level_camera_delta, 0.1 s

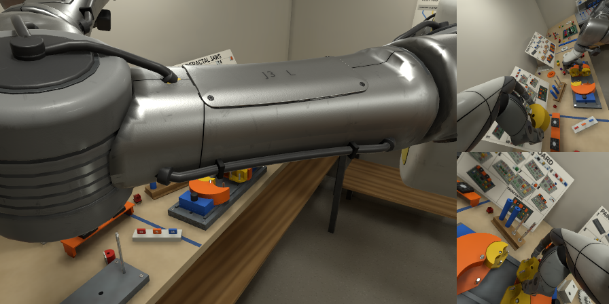R -26 454 859, 1 100 3, -84 -1 54, 33, tips 13 15 134, 17 80 135, 7 48 68, -11 47 60. L -248 210 604, 0 100 0, 7 0 -100, 33, tips 13 -15 134, 17 -80 135, 7 -49 68, -11 -47 60. Base. Camera 533, 0 45 89, 100 0 0

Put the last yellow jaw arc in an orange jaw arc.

R500502500500500500485t499509499i500492499m500500500r500500500 L503503502500503500485t500489499i501510498m500500500r500501500 B500500500
